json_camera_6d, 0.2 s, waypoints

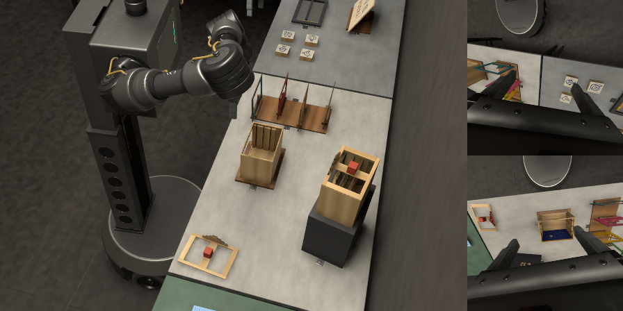R 9 -167 1574, 0 65 76, 16 -75 64, 110. L 88 -596 2055, -2 84 55, 41 -49 77, 110. Camera 1428, 0 -65 -76
{"right": {"position": [0.009, -0.167, 1.574], "rotation": [-0.987, -0.127, 0.102, 0.162, -0.751, 0.640], "gripper": 0.110}, "left": {"position": [0.088, -0.596, 2.055], "rotation": [-0.913, -0.239, 0.331, 0.408, -0.493, 0.768], "gripper": 0.110}}

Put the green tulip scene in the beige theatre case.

{"right": {"position": [0.009, -0.168, 1.574], "rotation": [-0.987, -0.127, 0.102, 0.163, -0.750, 0.641], "gripper": 0.110}, "left": {"position": [0.090, -0.581, 2.054], "rotation": [-0.836, -0.237, 0.494, 0.548, -0.337, 0.766], "gripper": 0.110}}
